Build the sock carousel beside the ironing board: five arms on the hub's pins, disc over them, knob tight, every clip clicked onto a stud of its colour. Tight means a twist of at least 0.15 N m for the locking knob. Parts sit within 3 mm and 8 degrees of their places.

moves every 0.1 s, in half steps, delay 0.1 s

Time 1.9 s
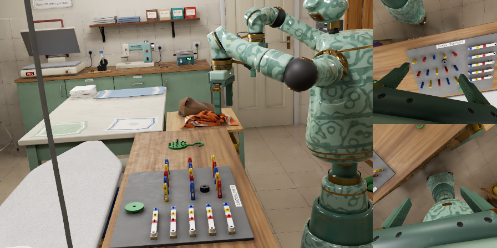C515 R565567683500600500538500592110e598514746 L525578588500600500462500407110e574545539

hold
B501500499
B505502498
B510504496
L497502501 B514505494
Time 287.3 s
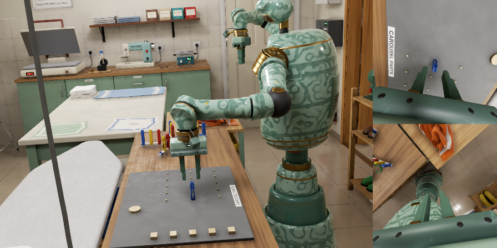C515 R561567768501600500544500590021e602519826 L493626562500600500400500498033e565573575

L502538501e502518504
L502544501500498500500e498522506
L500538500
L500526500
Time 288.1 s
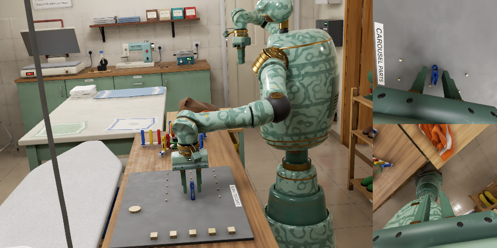C515 R561567768501600500544500590021e602519826 L493637562500600500400500497033e564577577

L501500498500500500467
hold
hold
hold
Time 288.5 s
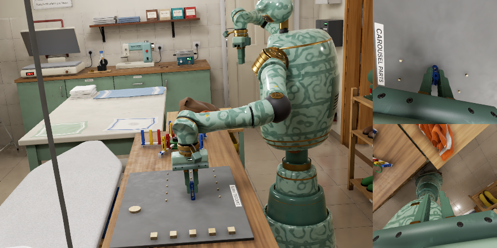C515 R561567768501600500544500590021e602519826 L493637561500600500400500497012e565577577

L500494500
L500484500
L498474511
L492466528500502500500
L484466554e492488497
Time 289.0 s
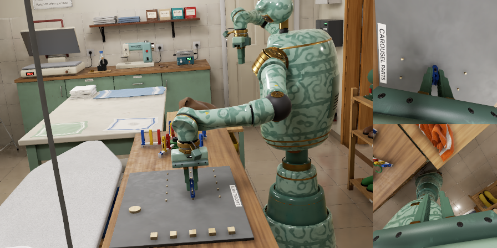C515 R561567768501600500544500590021e602519826 L493633563500600500400500497012e565574576

L477474580500504500500e484490499
L471484600500504500500
L470490609500504500500
L469494614502506501500
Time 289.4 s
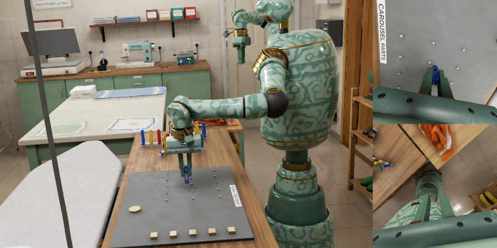C515 R561567768501600500544500590021e602519826 L488628582500600499400500499012e559570576

L468496613503506499500
L467496614502504501500
L467498614502504501500
L467498614502506501500
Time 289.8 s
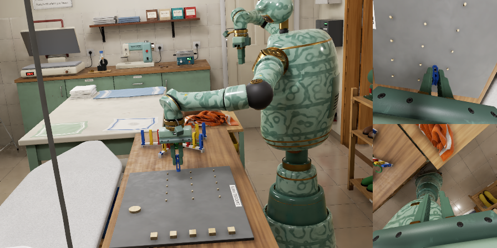C515 R560567768501600500544500590021e602519826 L481628606500600499400500503012e545562578

L467498614500506500500
L467498617502506501500
Re502500501 L467500617502504501500e415468557
L467498617502504501500
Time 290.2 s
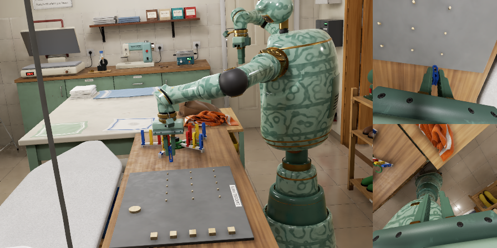C515 R560567768501600500544500590021e602519826 L474628631500600499400500507012e525553589

L467500617502506501500
L468498613
L470500605502504501500
L474502588502504501500
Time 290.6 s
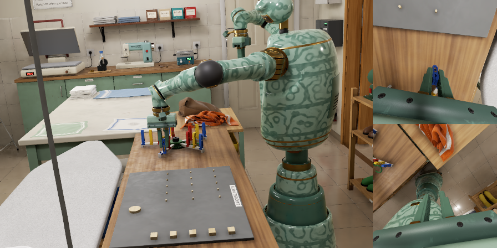C515 R560567768501600500544500590021e602519826 L467628656501600499401501511012e509549605

L479504570502504501500
L486506551
L493508529
L495506511
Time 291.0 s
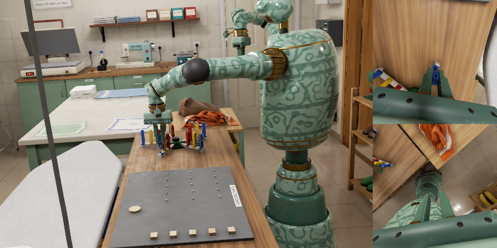C515 R560567768501600500544500590021e602519826 L463630670501600500401501513012e503550615

L498502503
hold
hold
L500506500
L500512500
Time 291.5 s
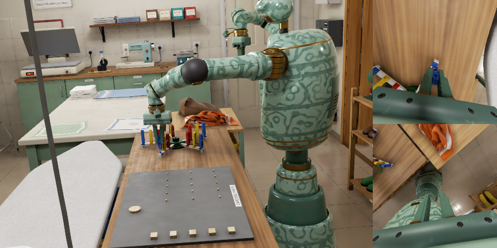C515 R561567768501600500544500590021e602519826 L463630671500600500401500513012e503550616

L500512500
L500508500499502502500
L502508501499514502500
L503508499500528500500e499500502
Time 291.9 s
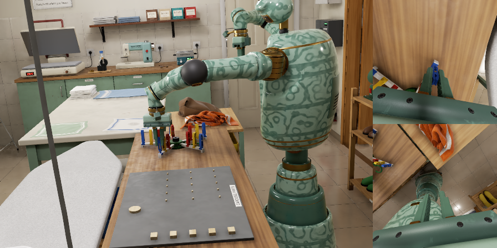C515 R560567768501600500544500590021e602519826 L463633671500600500401500515012e502551616

L501508498500536500500
L500506500500534500500
L500510500500520500500
L501512498500506500500
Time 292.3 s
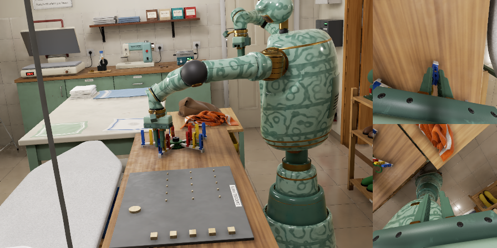C515 R561567768501600500544500590021e602519826 L463635671500600500408500538012e502552616

L501518498
L501522498
hold
hold
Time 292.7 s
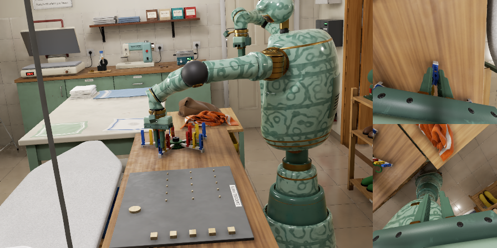C515 R561567768500600500544500590021e602519826 L463635671499600500408499539012e502552616

L501512498
L501504498
L501496498
L501490498500500500500
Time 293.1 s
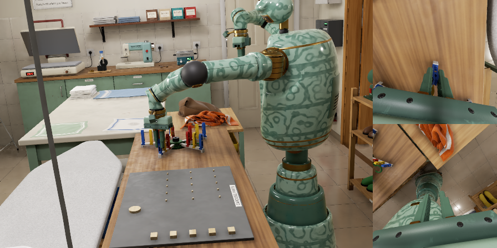C515 R560567768501600500544500590021e602519826 L463635671500600500408500539012e502552616

L500490500
hold
hold
hold
L500500500
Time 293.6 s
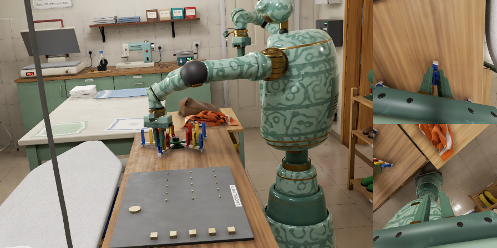C515 R560567768501600500544500590021e602519826 L463634671500600499408500539012e502552616

L503504499
L503504499
hold
hold
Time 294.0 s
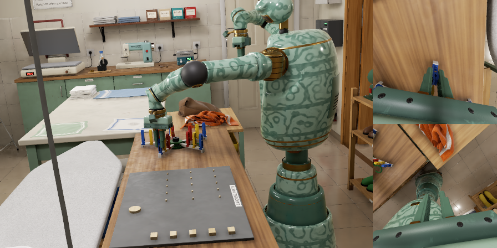C515 R560567768501600500544500590021e602519826 L463635671500600500408500539012e502552616

L500500500500500500538
hold
hold
hold
L501494498
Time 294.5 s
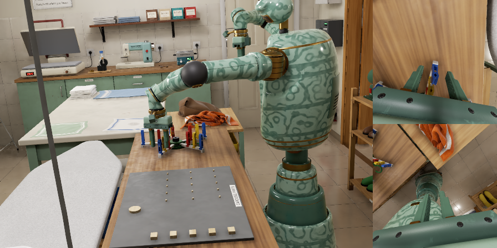C515 R561567768501600500544500590021e602519826 L463635671500600500408500539050e502552616

L501484498
L502468501
L502450501
L499434494
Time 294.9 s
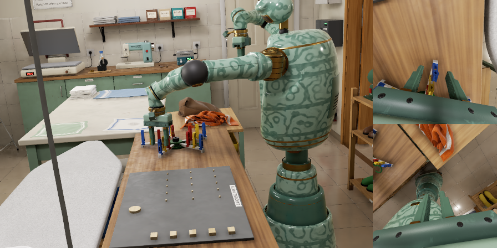C515 R560567768501600500544500590021e602519826 L463630671500600500408500539050e503549614

L494420484
L484420466
L474434440e520478470
L468450424e523486472
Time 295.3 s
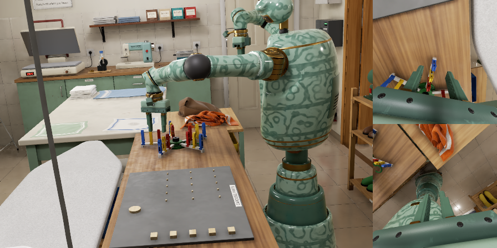C515 R561567768501600500544500590021e602519826 L460613665499600500408499539050e507544609

L466460421e519494474
L468470427e513500480
L473478439e510502485
L480484454500500500500e504498493
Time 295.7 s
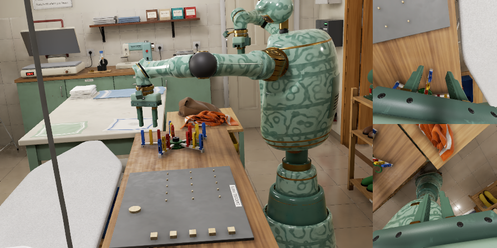C515 R560567768501600500544500590021e602519826 L453605649500600500408500539050e511544604

L488490471e502498497
L494494484
hold
hold
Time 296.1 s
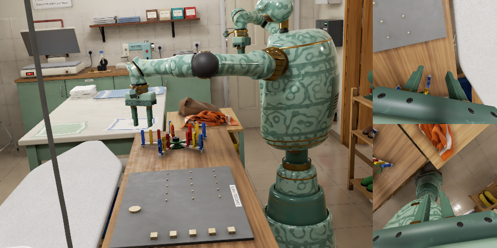C515 R561567768501600500544500590021e602519826 L450604643500600500408500539050e511543603

hold
hold
hold
hold
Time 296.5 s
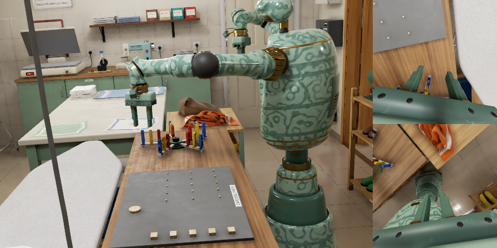C515 R561567768501600500544500590021e602519826 L450604643500600500408500539050e511543603

hold
hold
hold
hold
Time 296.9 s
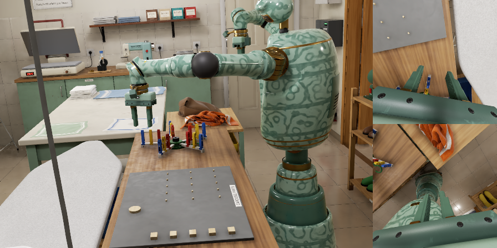C515 R561567768501600500544500590021e602519826 L450604643500600500408500539050e511543603

done
